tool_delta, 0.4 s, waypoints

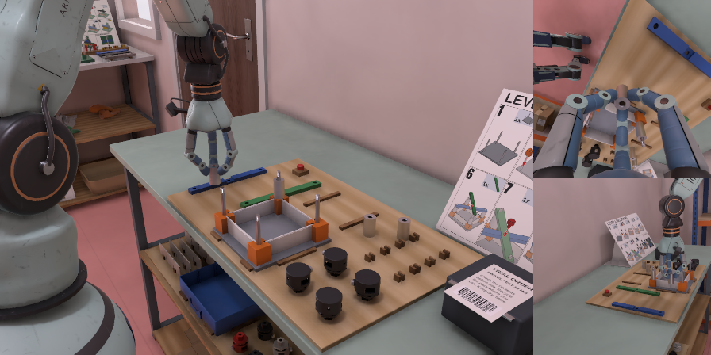R -123 400 913, 0 100 1, 83 0 56, 18, tips 0 -17 146, 14 8 146, -16 9 146. Base. Camera 517, -1 42 91, 100 3 0

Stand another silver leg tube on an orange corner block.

R429478458502499501486t500506497i493495496m508496496 B500500500
